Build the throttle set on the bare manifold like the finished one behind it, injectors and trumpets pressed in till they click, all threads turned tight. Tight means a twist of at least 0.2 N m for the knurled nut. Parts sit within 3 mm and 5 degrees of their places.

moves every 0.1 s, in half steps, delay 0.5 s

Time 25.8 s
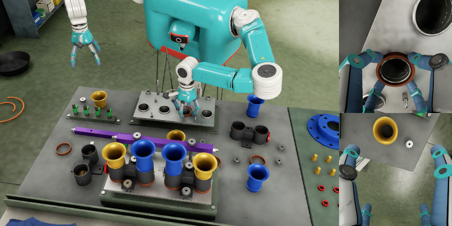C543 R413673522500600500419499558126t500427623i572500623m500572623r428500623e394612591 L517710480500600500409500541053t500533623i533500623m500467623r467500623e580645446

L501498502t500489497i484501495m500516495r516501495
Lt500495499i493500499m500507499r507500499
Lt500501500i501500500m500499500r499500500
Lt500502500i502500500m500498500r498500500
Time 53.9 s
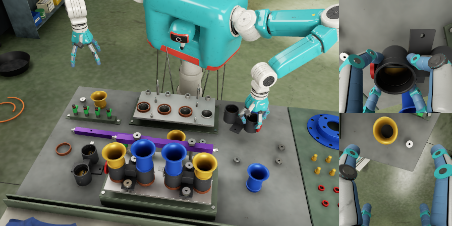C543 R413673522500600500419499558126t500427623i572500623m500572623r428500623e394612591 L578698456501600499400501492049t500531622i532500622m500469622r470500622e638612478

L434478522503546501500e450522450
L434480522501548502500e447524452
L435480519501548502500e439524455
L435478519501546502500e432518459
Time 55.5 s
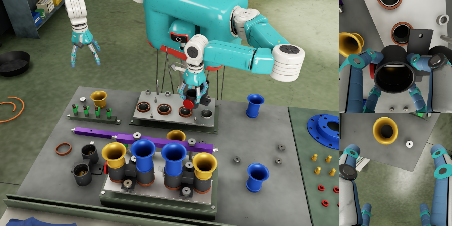C543 R413673522500600500419499558126t500427623i572500623m500572623r428500623e394612591 L520683473500600499480501598049t500531622i533500622m500469622r471500622e587629446

L434508522502548499500m501548465r545500466
L434508522502548499500
L436510521500546500500m501548465
L436510521501546502500m501548465
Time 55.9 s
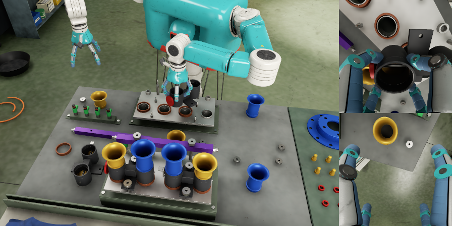C543 R413673522500600500419499558126t500427623i572500623m500572623r428500623e394612591 L504685477499600499516501599049t500531622i533500622m500469622r471500622e570632446

L436510521501546502500m501548465
L436510521500546500500m502548465
L445508520500540500500m502548465
L458506515500532500500m502548465
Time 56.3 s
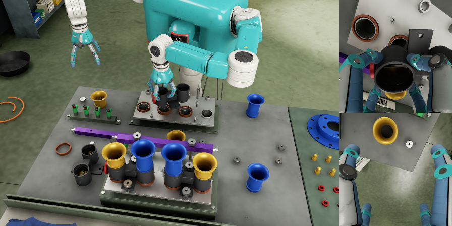C543 R413673522500600500419499558126t500427623i572500623m500572623r428500623e394612591 L490689482500600500550500587049t500531622i533500622m500469622r471500622e555635449

L479500508500518500500i452499465m502548465r545499466
Li452499465m502548465r545499466
Li452499465m502548465r545499466
Li452499465m502548465r545499466
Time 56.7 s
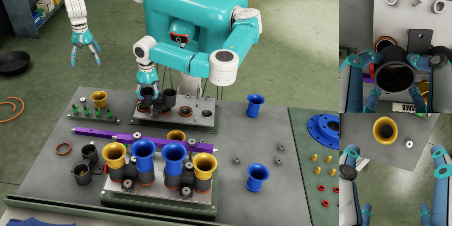C543 R413673522500600500419499558126t500427623i572500623m500572623r428500623e394612591 L476692486499600501575500566049t500531622i533500622m500469622r471500622e542638454

L502494503499500498500i452499465m502548465r545499466
Li452499465m502548465r545499466
L503496501499498498500i452499464m502548465r545499466
L506500499499496498500i452499464m502548465r545499466
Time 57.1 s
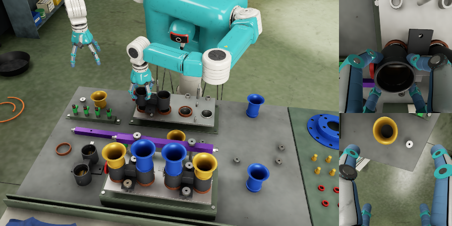C543 R413673522500600500419499558126t500427623i572500623m500572623r428500623e394612591 L473693487499600501580500559049t500531622i533500622m500469622r471500622e539638456

L509502499499494498500i452499464m502548465r545499466
L507504500i452499464m502548465r545499466
L503506501i452499464m502548465r545499466
L501506502i452499464m502548465r545499466
L502506503i452499464m502548465r545499466
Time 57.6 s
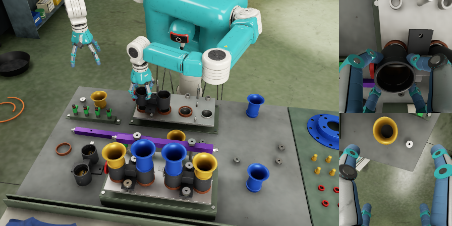C543 R413673522500600500419499558126t500427623i572500623m500572623r428500623e394612591 L473693487499600500580500560049t500531622i533500622m500469622r471500622e540638456

L504506502i452499465m503548465r545499467
L503504501i452499465m503548465r545499467
L501504502i452499464m503548464r545499466
L501502502i452499465m503548465r545499467
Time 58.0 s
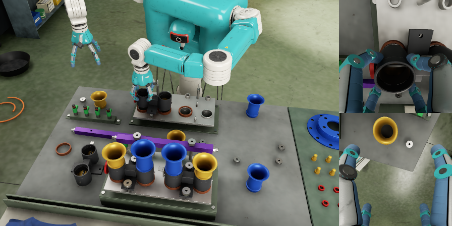C543 R413673522500600500419499558126t500427623i572500623m500572623r428500623e394612591 L474695486500600500579500562049t500531622i533500622m500469622r471500622e540640456

Lt500466479i452499464m503548464r545499467
L503498501500500500500i452499464m503548464r545499467
Li452499464m503548464r545499467
L501494502499500498500i452499464m503548464r545499467
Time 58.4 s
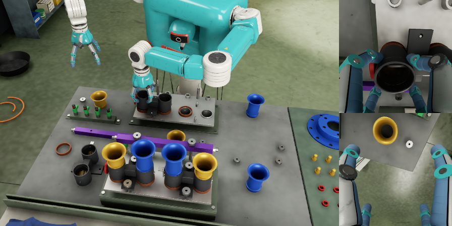C543 R413673522500600500419499558126t500427623i572500623m500572623r428500623e394612591 L474697486500600500578500562048t500530622i533500622m500469622r471500622e540641456

Li452499464m503548464r545499467
Li452499464m503548464r545499467
Li452499464m503548464r545499467
L503498501501500502500t500468482i454499469m502545469r542499472
Lt500484494i475499491m502524491r522499491
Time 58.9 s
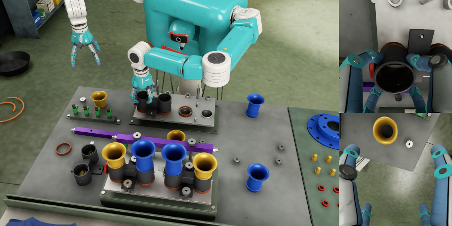C543 R413673522500600500419499558126t500427623i572500623m500572623r428500623e394612591 L474698486500600500578500562048t500530622i533500622m500469622r471500622e539641456

Lt500501500i500500501m500500501r500500501
Lt500502500i501500500m500499500r499500500
Lt500503500i502500499m500498499r498500500
Lt500503500i502500499m500498499r497500500
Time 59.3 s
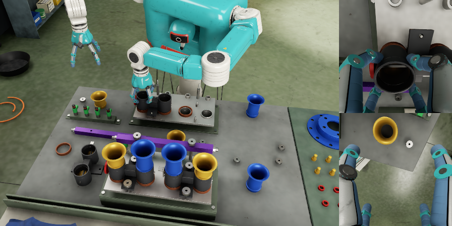C543 R413673522500600500419499558126t500427623i572500623m500572623r428500623e394612591 L474698486500600500578500562048t500530622i533500622m500469622r471500622e540641456

L501496502t500506501i504500500m500494500r491500500
Li505500500m500493500
Lt500504501i503500500m500495500
Li501500500m500498500
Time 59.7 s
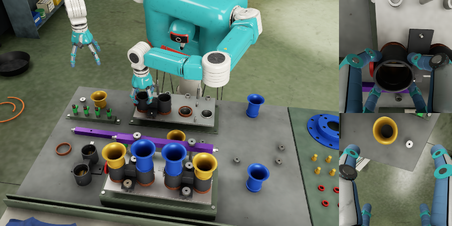C543 R413673522500600500419499558126t500427623i572500623m500572623r428500623e394612591 L474698486500600500578500562054t500533622i537500623m500466623r469500623e540641456

L501496502t500502500
L501488502
L503476501499500503500t500501500
L503466501
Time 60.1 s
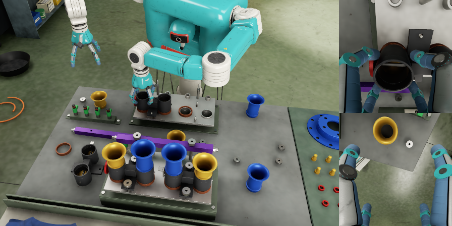C543 R413673522500600500419499558126t500427623i572500623m500572623r428500623e394612591 L474698486500600500578500562067t500539623i541500623m500459623r461500623e540641456

L503460501500500500500
L501470502
L501486502
hold
hold
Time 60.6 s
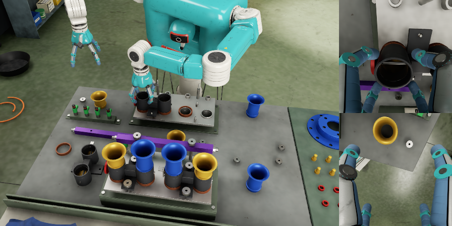C543 R413673522500600500419499558126t500427623i572500623m500572623r428500623e394612591 L474695486499600500578501562068t500541623i541500623m500459623r460500623e540639455

hold
hold
hold
L501498502
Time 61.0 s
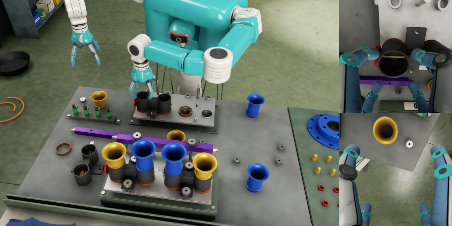C543 R413673522500600500419499558126t500427623i572500623m500572623r428500623e394612591 L474690486500600500578500562068t500541623i541500623m500459623r460500623e540637455

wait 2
L501498502i501500501r498500501
Lt500506502i511500502m500494502r487500502
Lt500517503i526500500m500483503r472500500
Lt500525501i546500490m500474501r461500495
Lt500523499i542500486m500475499r462500488
Lt500516497i525500489m500483497r471500486
Li513500490m500492498r484500490
Li506500495r490500493
hold
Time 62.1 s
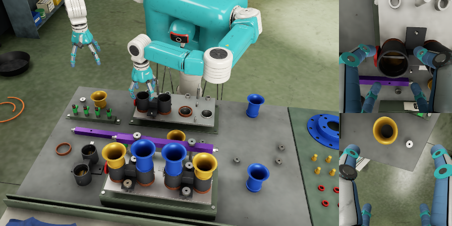C543 R413673522500600500419499558126t500427623i572500623m500572623r428500623e394612591 L474690486500600500578500562091t500552626i558500625m500448626r442500625e540637455

L504496500500498500500t500493500i503500497m500506500
L516490495500494500500t500487500i502500498m500512500
L531486486498490501500t500488500m500511500
L553488476499484503500t500491500m500510499
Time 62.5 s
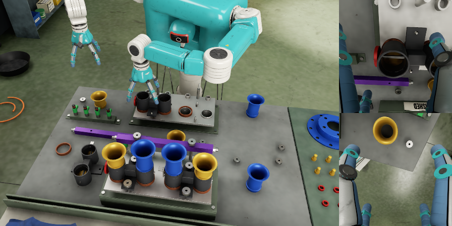C543 R413673522500600500419499558126t500427623i572500623m500572623r428500623e394612591 L474690486500600500578500562126t500572623i593500612m500428623r407500611e540637455

L570490469499480503500t500494500m500510499
L582490462499476503500t500495500m500511500
L587492459499474503500t500495500m500512500
L592494456499472503500t500494500m500512500
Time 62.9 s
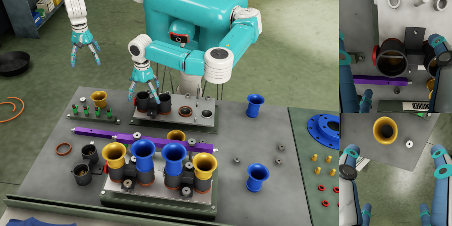C543 R413673522500600500419500558126t500427623i572500623m500572623r428500623e394612591 L476689486500600500576500564114t500563623i594500611m500436624r404500609e543636454

L591498458499474503500t500493500m500512500
L591504458499474503500t500492500m500512500
L590508457499472503500t500492500m500512500
L590512457499472503500t500493500m500512500
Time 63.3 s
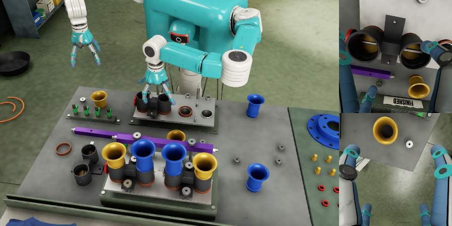C543 R413673522500600500419500558126t500427623i572500623m500572623r428500623e394612591 L492688478497600499565503576093t500555623i594500611m500448623r404500609e562635447

L590516459501474502500t500489500m500512500
L590518459501474502500t500488500m500505500
L589518458499472503500t500488500m500505500
L589520458500472504500m500503499
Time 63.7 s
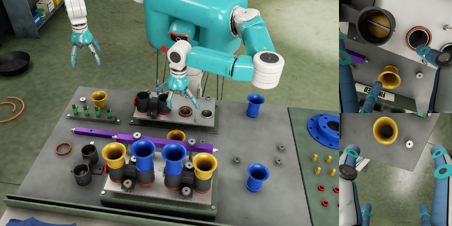C543 R413673522500600500419500558126t500427623i572500623m500572623r428500623e394612591 L512688468495600498548505588070t500546623i594500611m500462623r404500609e586634445

L587520459500474504500t500488496i501500499m500520492r501500501
L589522458499474503500t500495500i502500498m500501500r500500499
L589522458500472504500t500489496i501500499m500513495r501500501
L587522459500472504500t500501501i503500498m500492503r501500500
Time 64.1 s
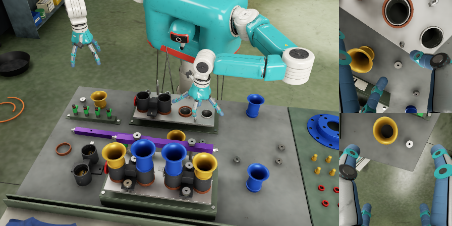C543 R413673522500600500419500558126t500427623i572500623m500572623r428500623e394612591 L532693458493600497528505596047t500533624i594500611m500473623r404500609e610631451

L587522459502474503500t500502501i503500497r498500498
L587524459502474503500
L587524459500472504500t500502501
L587524459500472504500
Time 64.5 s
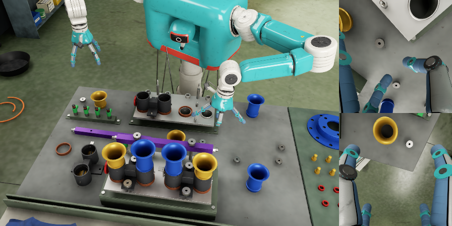C543 R413673522500600500419500558126t500427623i572500623m500572623r428500623e394612591 L551698449491599495508506600027t500523622i593500611m500483621r405500609e627625463

L587526459502474503500r497500497
L587526459502474503500
L585526460500474504500
L579524461500476504500r497500497
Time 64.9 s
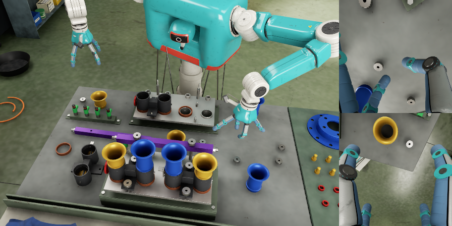C543 R413673522500600500419499558126t500427623i572500623m500572623r428500623e394612591 L570704439488599494487504599032t500523623i596500609m500477623r406500611e636618472

L570520466502478503500
L553516476501482502500
L535510484501488502500
L517504493
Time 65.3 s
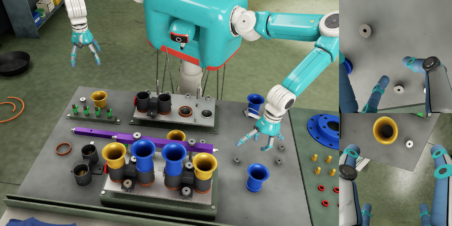C543 R413673522500600500419499558126t500427623i572500623m500572623r428500623e394612591 L589710430486599493467502594034t500524623i596500608m500477623r406500610e639615477

hold
hold
hold
hold
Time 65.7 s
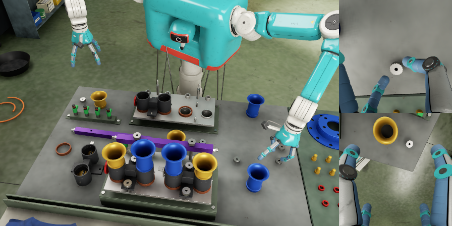C543 R413673522500600500419499558126t500427623i572500623m500572623r428500623e394612591 L603714423485599492453500588034t500524623i596500608m500476623r406500610e639616477

hold
hold
hold
L498506501
L498518501
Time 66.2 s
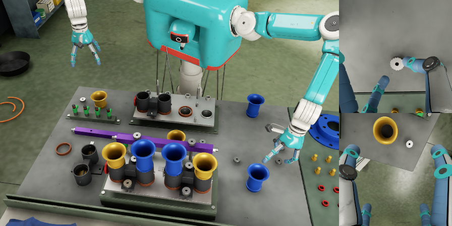C543 R413673522500600500419499558126t500427623i572500623m500572623r428500623e394612591 L604715423485599492452500588034t500524623i596500608m500476623r406500610e639616477

L501524502
L501524502
L501520502497500499500
L500516500
hold
L501500502
